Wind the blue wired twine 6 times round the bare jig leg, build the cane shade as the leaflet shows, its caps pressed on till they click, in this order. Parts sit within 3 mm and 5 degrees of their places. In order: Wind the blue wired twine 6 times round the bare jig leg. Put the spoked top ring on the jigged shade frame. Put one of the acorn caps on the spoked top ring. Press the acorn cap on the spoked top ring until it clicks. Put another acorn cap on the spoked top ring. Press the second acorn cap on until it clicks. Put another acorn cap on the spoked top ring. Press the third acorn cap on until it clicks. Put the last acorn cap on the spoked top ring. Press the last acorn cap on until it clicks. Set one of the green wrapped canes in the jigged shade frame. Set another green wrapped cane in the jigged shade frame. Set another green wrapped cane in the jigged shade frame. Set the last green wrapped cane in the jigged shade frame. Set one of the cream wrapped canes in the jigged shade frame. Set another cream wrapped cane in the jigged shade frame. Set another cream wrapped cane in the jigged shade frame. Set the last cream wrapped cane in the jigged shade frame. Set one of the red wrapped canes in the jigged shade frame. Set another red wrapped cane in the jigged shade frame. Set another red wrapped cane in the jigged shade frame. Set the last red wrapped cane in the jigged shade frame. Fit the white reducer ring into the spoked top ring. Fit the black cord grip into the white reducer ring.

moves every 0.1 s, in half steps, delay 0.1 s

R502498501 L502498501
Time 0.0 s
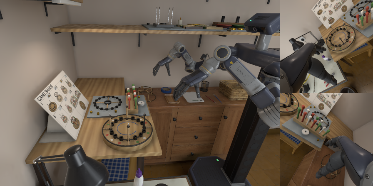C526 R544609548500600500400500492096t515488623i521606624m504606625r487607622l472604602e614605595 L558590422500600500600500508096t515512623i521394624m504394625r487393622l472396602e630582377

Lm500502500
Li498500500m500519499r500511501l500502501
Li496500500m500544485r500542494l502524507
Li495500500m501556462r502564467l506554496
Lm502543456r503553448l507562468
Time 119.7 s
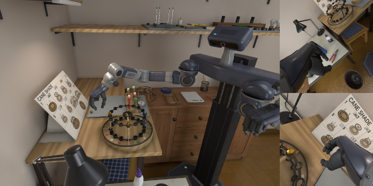C526 R439629456500600500408500461023t515527624i523566626m506566625r490540566l479539559e509605526 L610604372500600500600500494007t515469625i515438625m506456574r490459566l479461559e686610360

R447538572500506500500
R447538572500504500500
R450538571499504502500
R456536567499504502500e503510508
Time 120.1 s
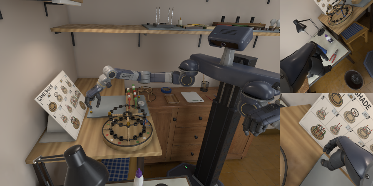C526 R427638471501600500407500464023t515527624i523566626m506566625r490540566l479539559e510610529 L610604372500600500600500494007t515469625i515438625m506456574r490459566l479461559e686610360

R462530556502504501500e502504501
R475528538e501504498
R489526517
R497516507
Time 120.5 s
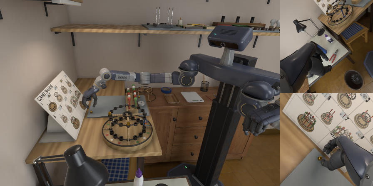C526 R420646482501600500406501466023t515527624i523566626m506566625r490540566l479539559e511611529 L610603372500600500600500494007t515469625i515438625m506456574r490459566l479461559e686610360

hold
hold
hold
R502498501
R502500501
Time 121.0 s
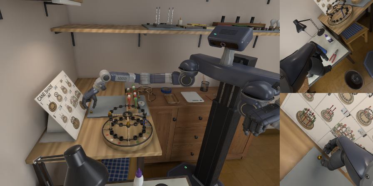C526 R419647482500600500406500466023t515527624i523566626m506566625r490540566l479539559e511611529 L610604372500600500600500494007t515469625i515438625m506456574r490459566l479461559e686610360

R502512501
R504526500
R504530500
R502526501
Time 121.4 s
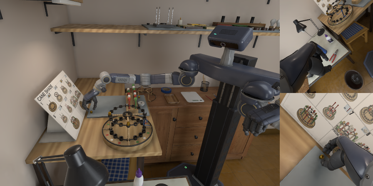C526 R420652482500600500406500466023t515527624i523566626m506566625r490540566l479539559e511614529 L610604372500600500600500494007t515469625i515438625m506456574r490459566l479461559e686610360

R502516501
R502504501
hold
hold
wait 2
